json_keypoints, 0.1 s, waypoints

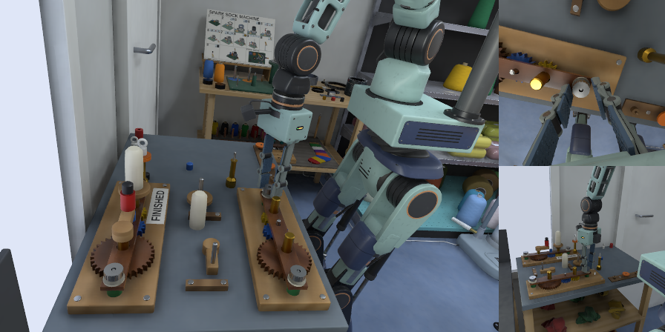R 380 196 76, 0 0 -100, 47 -88 0, 35. Base. Camera 572 824 447, -19 -87 -46, -98 14 15
{"arm": {"points": [379.6, 195.5, 196.1, 367.0, 219.6, 76.1, 392.7, 171.5, 76.2]}, "base": [0.0, 0.0, 0.000]}

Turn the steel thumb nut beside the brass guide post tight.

{"arm": {"points": [379.7, 195.4, 196.5, 353.1, 200.6, 76.4, 406.8, 190.6, 76.5]}, "base": [0.1, 0.0, 0.000]}
